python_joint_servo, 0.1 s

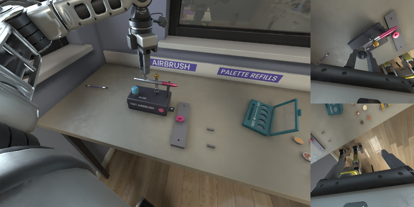R joints -8 132 34 108 -44 95 -144, 334 -281 315, 0 0 -100, 0 -100 0, 110. L joints 103 58 -88 97 98 -102 -170, 449 294 178, 1 0 -100, -52 -86 0, 30. Torso joints 391. Base. Head 31 45. Camera 110 42 407, 61 37 -70, 52 -86 0
right.servo_j([-0.135, 2.295, 0.590, 1.888, -0.767, 1.651, -2.513])
right.gripper.move(0.110)
left.servo_j([1.792, 1.005, -1.530, 1.698, 1.718, -1.774, -2.973])
left.gripper.move(0.030)
torso.move(0.391)
base.move(0.000, 0.000, 0.000)
head.move(0.544, 0.777)

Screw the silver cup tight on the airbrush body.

right.servo_j([-0.134, 2.294, 0.589, 1.889, -0.767, 1.651, -2.513])
left.servo_j([1.792, 1.006, -1.529, 1.701, 1.719, -1.775, -2.972])
left.gripper.move(0.024)
